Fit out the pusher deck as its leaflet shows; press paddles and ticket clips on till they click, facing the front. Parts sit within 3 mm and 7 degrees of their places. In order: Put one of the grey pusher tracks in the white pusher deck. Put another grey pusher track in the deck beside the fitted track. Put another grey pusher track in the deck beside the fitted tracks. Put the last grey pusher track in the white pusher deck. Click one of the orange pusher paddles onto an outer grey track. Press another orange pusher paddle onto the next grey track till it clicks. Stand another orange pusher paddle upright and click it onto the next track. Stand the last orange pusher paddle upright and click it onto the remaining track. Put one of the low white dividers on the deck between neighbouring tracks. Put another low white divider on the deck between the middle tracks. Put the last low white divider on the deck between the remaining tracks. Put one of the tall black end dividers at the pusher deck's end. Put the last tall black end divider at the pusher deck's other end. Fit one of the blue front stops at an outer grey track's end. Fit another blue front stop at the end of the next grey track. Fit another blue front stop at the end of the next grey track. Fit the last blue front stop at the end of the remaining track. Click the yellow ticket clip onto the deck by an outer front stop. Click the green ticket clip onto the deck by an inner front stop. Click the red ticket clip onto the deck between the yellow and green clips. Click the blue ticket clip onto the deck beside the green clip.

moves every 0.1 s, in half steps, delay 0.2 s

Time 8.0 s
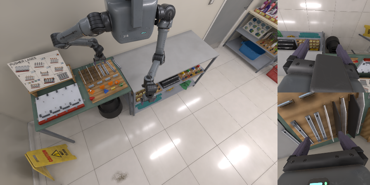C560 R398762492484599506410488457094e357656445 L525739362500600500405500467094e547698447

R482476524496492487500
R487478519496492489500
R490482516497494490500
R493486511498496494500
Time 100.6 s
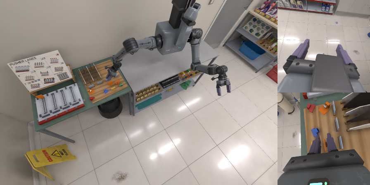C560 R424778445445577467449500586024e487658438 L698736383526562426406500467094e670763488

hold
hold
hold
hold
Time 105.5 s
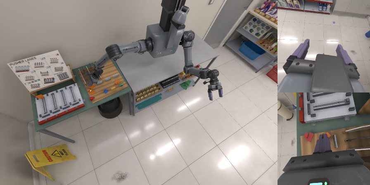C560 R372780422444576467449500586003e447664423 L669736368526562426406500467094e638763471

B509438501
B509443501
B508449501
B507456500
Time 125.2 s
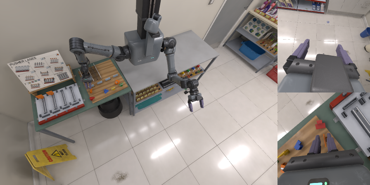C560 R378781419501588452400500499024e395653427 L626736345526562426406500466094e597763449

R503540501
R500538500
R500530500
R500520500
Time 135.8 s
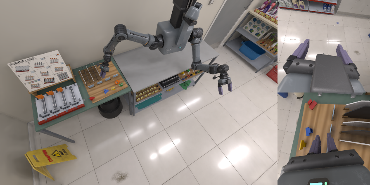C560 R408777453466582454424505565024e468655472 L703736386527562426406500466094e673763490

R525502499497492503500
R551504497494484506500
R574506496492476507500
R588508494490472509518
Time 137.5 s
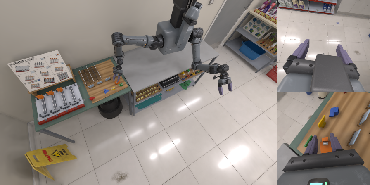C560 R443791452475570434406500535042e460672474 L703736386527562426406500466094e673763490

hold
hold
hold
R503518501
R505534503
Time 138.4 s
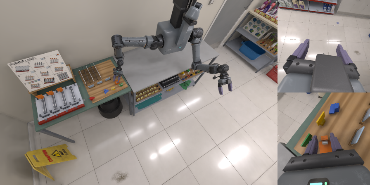C560 R443798452475570433406500535042e458681473 L703736386527562426406500466094e673763490

R500512500
hold
hold
R500500500502502499460
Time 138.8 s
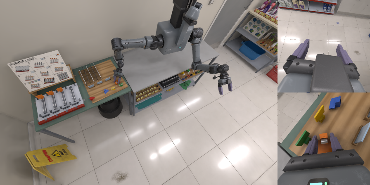C560 R443802452475570433406500535042e458684472 L703736386527562426406500466094e673763490

R500500500500502500460
R500498500500500500460
R500500500500498500465
hold
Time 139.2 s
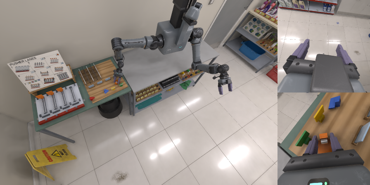C560 R443802452475571434407500536028e458684472 L703736386527562426406500466094e673763490

hold
hold
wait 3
R501478502499502498500
R503460501501504496500
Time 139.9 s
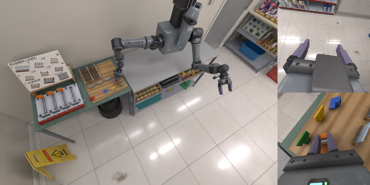C560 R443802452475571434406500535025e458684472 L703736386527562426406500466094e673763490

R503468501500506485500
R504486501497508476500
R505496503497512471500
R506496505499514469500
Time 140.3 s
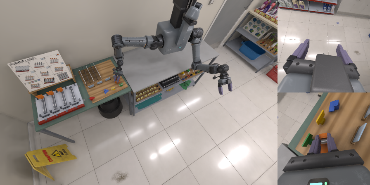C560 R444796452480572434409511540025e459677473 L703736386527562426406500466094e673763490

R505496503500516466500
R505496503502516466500
R508496504503514468500
R508498504503516468500
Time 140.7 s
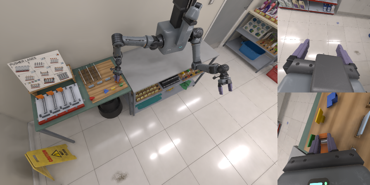C560 R445795453491576436420533550025e460673473 L703736386527562426406500466094e673763490

R508498504503516468500
R508498504503516468500
R508498504505516469500
R508500506507516469500
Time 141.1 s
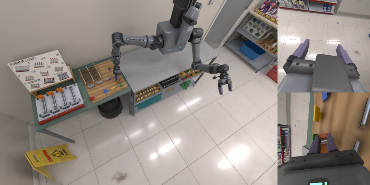C560 R447795454503578438437550560025e460672474 L703736386527562426406500466094e673763490

R508500506507516469500
R508500506509516468500
R510500505509518470500
R508500504509518470500
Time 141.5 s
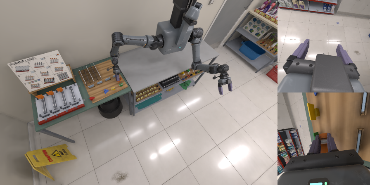C560 R449795455514580441459559570025e460672474 L703736386527562426406500466094e673763490

R508502504511516469500
R508502504511516469500
R508500506512516471500
R508500506514516471500
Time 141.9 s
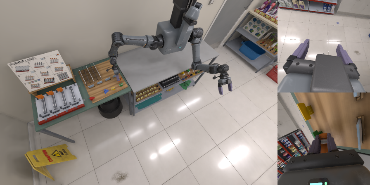C560 R451795456526580445483559579025e459673474 L703736386527562426406500466094e673763490

R508500506514516472500
R508500506514516472500
R508502506516518472500
R508502506518516471500
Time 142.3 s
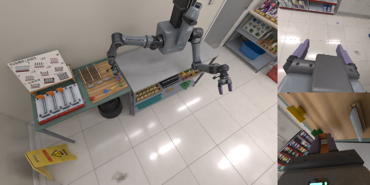C560 R453795457537579450506551585025e459675475 L703736386527562426406500466094e673763490

R506502506519516473500
R508502504519516475500
R508502506519516475500
R508502506519516475500
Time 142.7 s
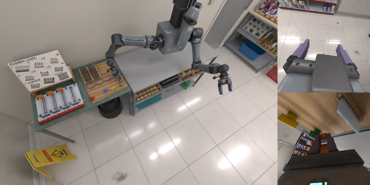C560 R454795459547577456527535590025e458677475 L703736386527562426406500466094e673763490

R508502504519514475500
R506502505522514476500
R506502505521512479500
R504506505517510482500
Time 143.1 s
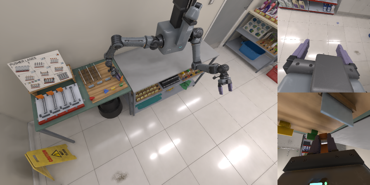C560 R456796460556573462543514589025e457681476 L703736386527562426406500466094e673763490

R503516503511508488500
R503526501506504492500
R502524499
R502518499
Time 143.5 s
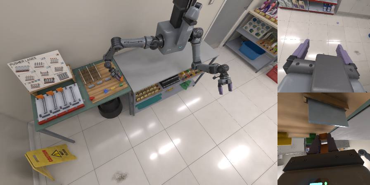C560 R457799461562571465549500587025e456688476 L703736386527562426406500466094e673763490

R498514501
R500510500
R500506500
hold
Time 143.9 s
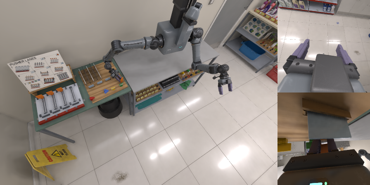C560 R457803460562570465548500587025e456692474 L703736386527562426406500466094e673763490

hold
R500502500501502502517
hold
hold
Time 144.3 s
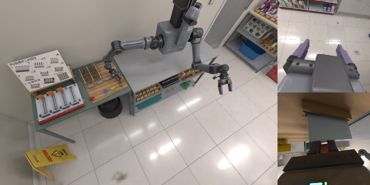C560 R457803460562570465549500587025e456692475 L703736386527562426406500466094e673763490

hold
R500502500
hold
hold
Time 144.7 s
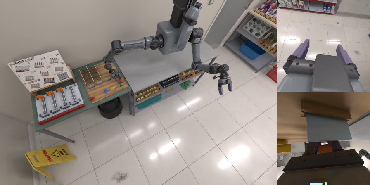C560 R457803460562571465549500587042e456692475 L703736386527562426406500466094e673763490

hold
R498476501
R498452501e500442521
R498430501
R502422499500498500500
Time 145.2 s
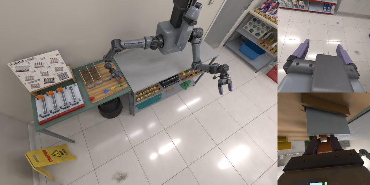C560 R457798461561571465549500587042e456685477 L703736386527562426406500466094e673763490

R500444500497490509500
R498472501491480519500
R500488500490476522500
R498492501490476522500
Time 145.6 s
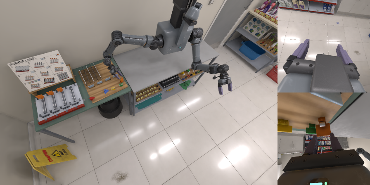C560 R456786461558574467542507590042e460670477 L703736386527562426406500466094e673763490

R498492501490474522500
R499492503491474524500
R499494503493474523500
R498494501494474521482
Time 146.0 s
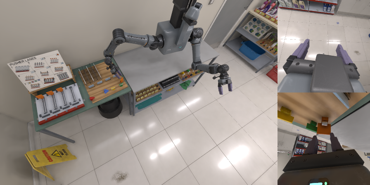C560 R456784461550582472521520596042e464662472 L703736386527562426406500466094e673763490

R498492501494474521500
R498492501494474521500
R500494500494472521500
R500494500496472520500
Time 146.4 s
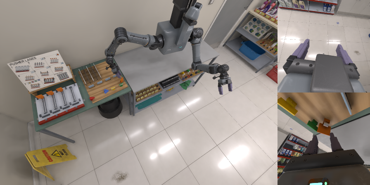C560 R456782461541588477497526596027e469657466 L703736386527562426406500466094e673763490

R500492500496472520500
R500492500498472520500
R501494497500472519500
R503494497500470519500
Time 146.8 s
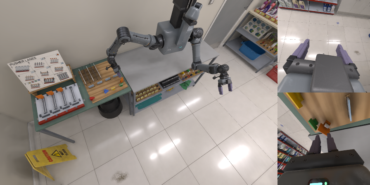C560 R456781461531593483472527592024e475652460 L703736386527562426406500466094e673763490

R504494499499470517500
R504496499499470517500
R503498497502470518500
R505498496503470518500e534492467
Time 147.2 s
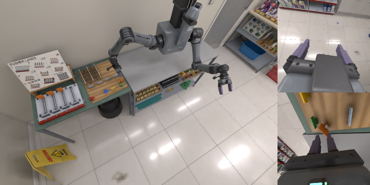C560 R457780461521597488448522583024e482648454 L703736386527562426406500466094e673763490

R505498496503470516500
R504498499503468516500
R504500499505468515500
R505500496504470513500
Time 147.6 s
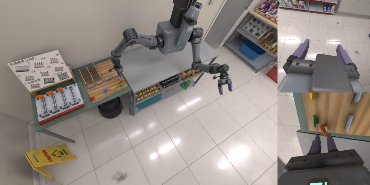C560 R458779460510599494427512568024e489647448 L703736386527562426406500466094e673762490

R507500496504474511500e531502472
R505504496505478511500e529504472
R507518496504486507500
R507528496501494504500
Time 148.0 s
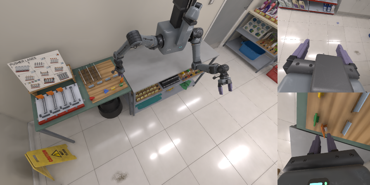C560 R459780459502600499414502551024e496647442 L703736386527562426406500466094e673763490

R504520499
R500506500500500500500
hold
R500500500
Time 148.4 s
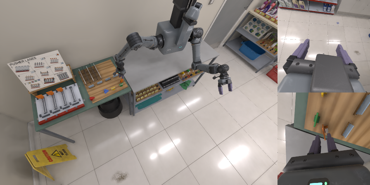C560 R460784459500600500413500549024e494649441 L703736386527562426406500466094e673763490

R500504500
R501518502
R499532503
R498538501
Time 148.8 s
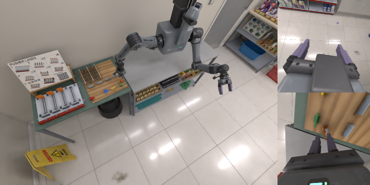C560 R460785459500600500413500549024e493650441 L703736386527562426406500466094e673763490

R500538500
R500532500
R500522500e492520494
R500510500e500512492
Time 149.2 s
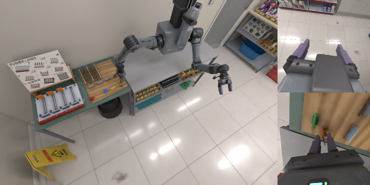C560 R460794459500600500413500549024e488656441 L703736386527562426406500466094e673763490

Re499502498
hold
R500500500500500500476
hold
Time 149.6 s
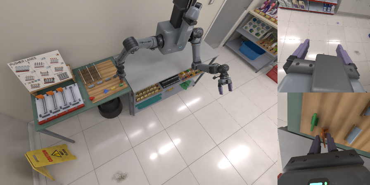C560 R460795459500600500413500549024e487658440 L703736386527562426406500466094e673763490

hold
hold
hold
hold
hold
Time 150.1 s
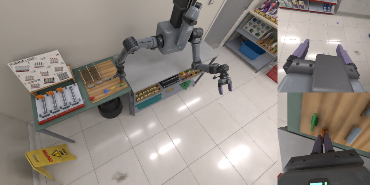C560 R460795459500600500413500549004e487658440 L703736386527562426406500466094e673763490

hold
R500478500
R497454503
R483440512500506500500
R468442525502514499500
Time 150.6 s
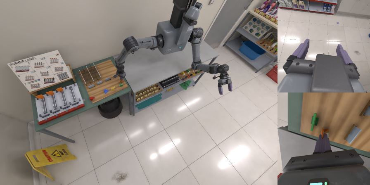C560 R460791459500600500413500549003e490654441 L703736386527562426406500466094e673763490

R461460531500518500500
R463480528500516500500
R478494517500510500500
R493498504500504500500
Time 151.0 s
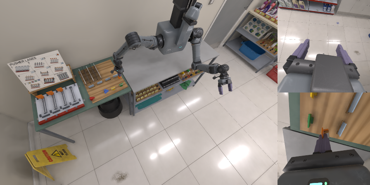C560 R453781464500600500419500558003e490649444 L703736386527562426406500466094e673763490

hold
hold
B500499500
B501495500
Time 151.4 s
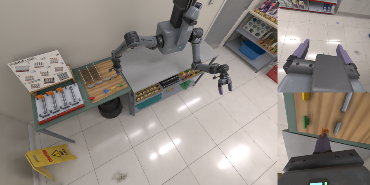C560 R451780466500600500420500560003e490649445 L703736386527562426406500466094e673763490

B502489500
B503480500
B504472499
B505464499
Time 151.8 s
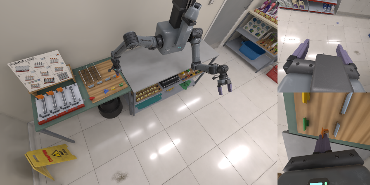C560 R447781463500600500420500560003e486649442 L699735384527562426406500466094e669763488

B506458499
B507452500
B508446499
B508442499
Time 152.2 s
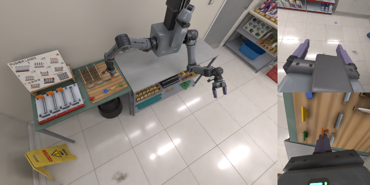C560 R430781455500600500420500561003e469649434 L682736375527562426406500466094e652763479

B509438499
B509435499
B509433499
B510433499
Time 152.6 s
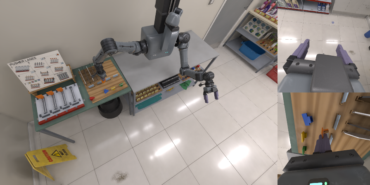C560 R405781442500600500421500561003e444649421 L657736361527562426406500466094e628763466

B510433499
B509434499
B509436499
B509439499
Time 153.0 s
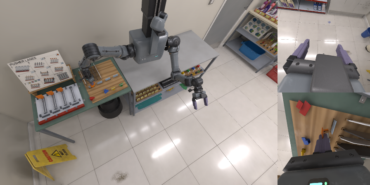C560 R378780428500600500421500561003e417649407 L629735346526562426406500466094e601763451

B508443499
B507448499
B507454499
B505465500
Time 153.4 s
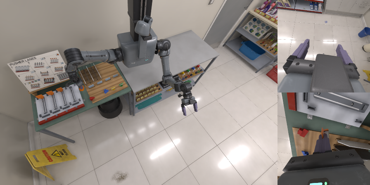C560 R354780416500600500421500561003e393649395 L606736334526562426406500467094e577763439

hold
B500499499
hold
hold
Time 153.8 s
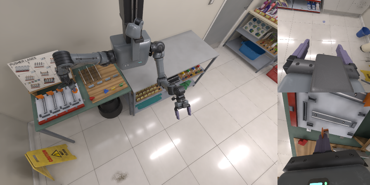C560 R346780412500600500421500561003e385649391 L597736329526562426406500467094e569762434

hold
hold
hold
hold
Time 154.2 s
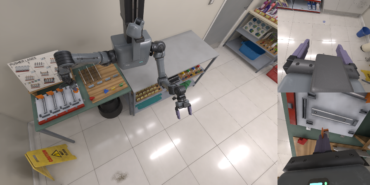C560 R346780413500600500421500562003e385649391 L598736329526562426406500467094e569763434

hold
hold
hold
R485498511500506500500
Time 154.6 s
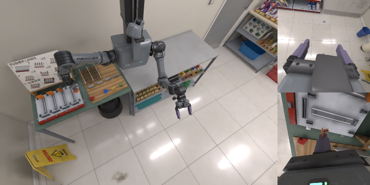C560 R347780413500600500421500562003e385649391 L598736330526562426406500467094e569763434

R465496521500514500500
R449496533500524500500
R441494539500530500500
R436494543500532500500
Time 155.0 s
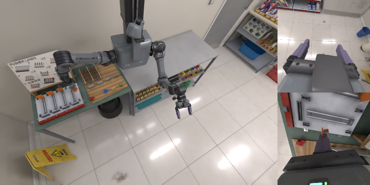C560 R340780417500600500428500570003e381651394 L598736330526562426406500467094e569763434

R434494544500532500500
R435496545501530502500
R440502542501526502500
R461516529500516500500
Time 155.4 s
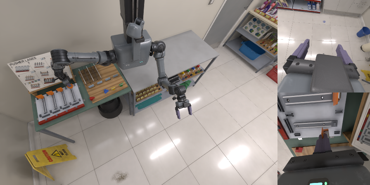C560 R325779427500600500447500585003e372654402 L598736330526562426406500467094e569763434

R481528514
R493522504
hold
hold
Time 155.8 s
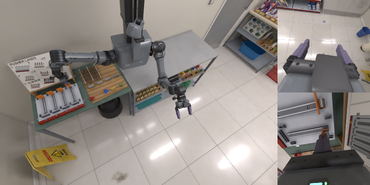C560 R319783431500600500453500589003e367660405 L598736330526562426406500467094e569763434

hold
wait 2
R503500501
hold
hold
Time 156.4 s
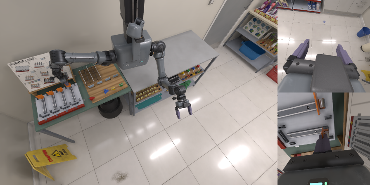C560 R320783431500600500453500588003e367659405 L598736330526562426406500467094e569763434

hold
R500510500
R499520498
R499522498
R498520501
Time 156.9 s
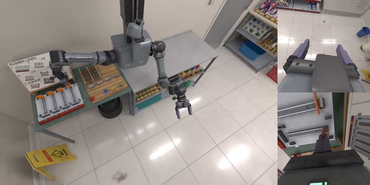C560 R320785431500600500453500588003e366661405 L598736329526562426406500467094e569763434

R500516500
R502514499
R502516499
R502518499
